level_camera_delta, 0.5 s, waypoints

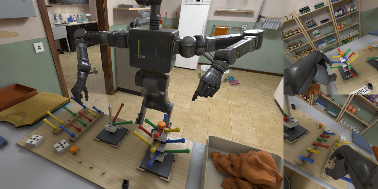R -361 543 831, 16 98 -6, -38 0 -92, 16, tips 15 25 124, 15 69 126, 6 44 74, -10 41 65, -21 39 59. L 233 332 557, -42 91 -9, 39 26 88, 18, tips 15 -24 124, 15 -69 125, 7 -43 74, -10 -40 66, -21 -39 59. Base. Camera 644, 1 50 86, 100 -2 0

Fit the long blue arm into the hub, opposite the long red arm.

R486528518500509499500t500499500i500500500m500500500r500500500l501500499 L500500500500500500501t500500500i500500500m500500500r500500500l500500500 B499499500
